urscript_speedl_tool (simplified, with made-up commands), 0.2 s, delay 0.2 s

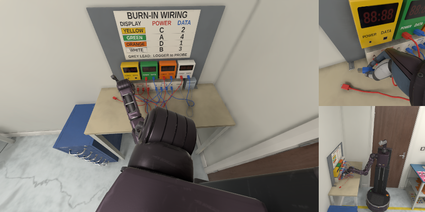R -237 509 543, -60 76 25, 55 17 82, 3, tips 12 27 105, 17 47 107, 6 38 53, -9 36 47, -18 35 42. Base. Head -78 52. Camera 609, 0 79 61, 100 0 0

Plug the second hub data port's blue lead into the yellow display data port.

speedl(in_tool([0.009, 0.011, -0.053, 0.21, 0.09, 0.67]), a=5)
rq_move(255)
set_thumb([0.003, 0.006, -0.005])
set_index([0.001, -0.005, -0.005])
set_middle([0.000, 0.000, 0.000])
set_ring([0.000, 0.000, 0.000])
set_little([0.000, 0.000, 0.000])
set_base([0.000, 0.000, 0.00])
set_head([0.00, 0.00])
